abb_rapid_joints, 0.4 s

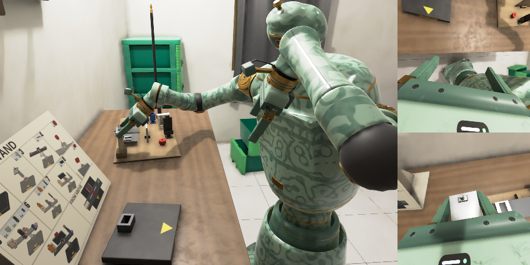R joints 50 57 -25 117 63 -96 -105, 619 -384 893, 73 -16 -66, -20 -98 2, 59. L joints 116 39 -53 141 -106 112 40, 337 84 1047, 21 -38 -90, -55 -81 21, 110. Torso joints 184. Base. Camera 724 627 1302, -36 -84 -39, -92 40 0
T_ROB_R: MoveAbsJ [49.9,57.4,-24.6,116.8,63.1,-96.1,-105.1], vmax, fine, tool0;
T_ROB_R: g_MoveTo 59.5;
T_ROB_L: MoveAbsJ [116.4,39.0,-53.0,140.6,-105.5,111.9,39.8], vmax, fine, tool0;
T_ROB_L: g_MoveTo 110.0;
Set_torso [183.7];
Set_base [0.0,0.0,0.0];

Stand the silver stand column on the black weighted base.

T_ROB_R: MoveAbsJ [53.0,57.5,-24.7,117.0,66.6,-99.5,-104.2], vmax, fine, tool0;
T_ROB_R: g_MoveTo 49.3;
Set_base [0.1,0.0,0.0];
